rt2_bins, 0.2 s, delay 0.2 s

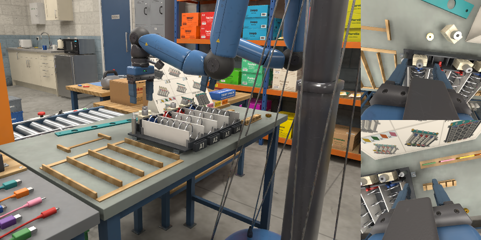R 383 -90 991, 22 -1 -97, 0 -100 1, 58. L 436 273 988, 0 0 -100, -7 -100 0, 67. Base. Camera -388 1047 1219, 61 -75 -27, -77 -64 1

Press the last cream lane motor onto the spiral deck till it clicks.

0 128 128 128 128 128 128 96 134 128 108 128 129 121 72 128 128 128
